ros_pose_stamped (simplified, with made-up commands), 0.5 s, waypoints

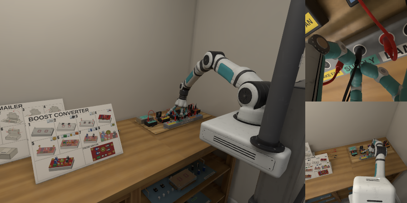R 689 -230 71, 4 15 -99, -100 -9 -5, 14, tips 0 -15 132, 109 -36 132, 9 12 132, -9 12 132, -109 -35 133. Base. Camera -198 746 570, 76 -59 -28, -61 -79 4
pose: {position: {x: 0.6891, y: -0.2301, z: 0.0712}, orientation: {x: -0.736, y: 0.673, z: 0.035, w: 0.067}}
gripper: {position: 0.0137}
thumb: {thumb_x: 0.0000, thumb_y: -0.0151, thumb_z: 0.1319}
index: {index_x: 0.1092, index_y: -0.0356, index_z: 0.1322}
middle: {middle_x: 0.0087, middle_y: 0.0119, middle_z: 0.1315}
ring: {ring_x: -0.0086, ring_y: 0.0120, ring_z: 0.1318}
little: {little_x: -0.1088, little_y: -0.0350, little_z: 0.1329}
base: {forward: 0.0000, left: 0.0000, turn_left: 0.000}

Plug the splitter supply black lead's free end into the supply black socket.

pose: {position: {x: 0.6887, y: -0.2297, z: 0.1123}, orientation: {x: -0.736, y: 0.673, z: 0.035, w: 0.067}}
gripper: {position: 0.0390}
thumb: {thumb_x: 0.0000, thumb_y: -0.0287, thumb_z: 0.1329}
index: {index_x: 0.1121, index_y: -0.0366, index_z: 0.1293}
middle: {middle_x: 0.0171, middle_y: 0.0239, middle_z: 0.1323}
ring: {ring_x: -0.0171, ring_y: 0.0239, ring_z: 0.1326}
little: {little_x: -0.1132, little_y: -0.0366, little_z: 0.1292}
base: {forward: -0.0002, left: -0.0001, turn_left: 0.000}
